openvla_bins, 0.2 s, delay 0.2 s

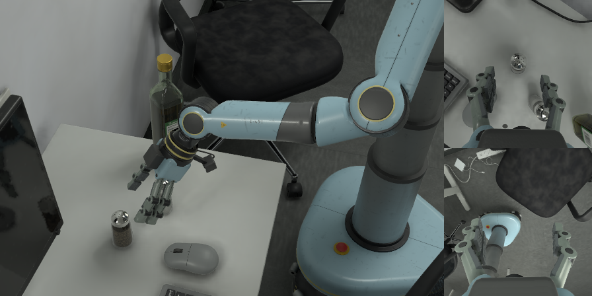R 123 -566 1832, -2 70 71, 41 -64 64, 104. L -165 109 1307, -55 71 44, -36 -67 65, 75. Camera 1870, 2 -70 -71

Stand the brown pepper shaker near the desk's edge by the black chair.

128 127 128 128 128 128 255 128 128 128 128 128 128 184
